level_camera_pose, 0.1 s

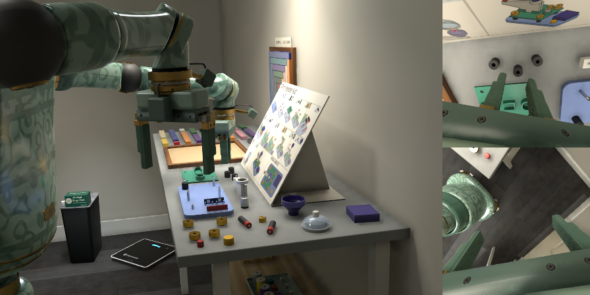R -84 198 763, 0 100 0, 89 0 -46, 110. L -4 354 1403, 0 100 0, -20 0 -98, 33. Base. Camera 414, -1 22 97, 100 5 0
R479549441500600500589500454110 L499589601500600500480500402033 B500500500

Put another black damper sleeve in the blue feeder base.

L499589601500600501480501402033
